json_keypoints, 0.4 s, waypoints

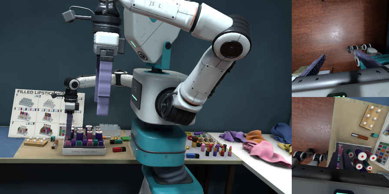R 405 -405 900, 1 0 -100, 1 -100 0, 17. L 306 398 1242, 0 0 -100, 0 -100 0, 128. Base. Camera 354 1068 1390, -22 -96 -18, -97 21 9
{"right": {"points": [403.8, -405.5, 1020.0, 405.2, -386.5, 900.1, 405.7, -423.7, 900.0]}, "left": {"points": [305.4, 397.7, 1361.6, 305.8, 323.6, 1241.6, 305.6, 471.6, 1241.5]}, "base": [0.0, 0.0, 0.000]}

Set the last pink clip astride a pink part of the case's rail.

{"right": {"points": [404.4, -404.3, 1015.1, 405.1, -393.5, 895.2, 405.3, -413.9, 895.1]}, "left": {"points": [305.6, 397.7, 1361.5, 305.9, 323.6, 1241.5, 305.7, 471.6, 1241.4]}, "base": [-0.1, 0.0, 0.000]}
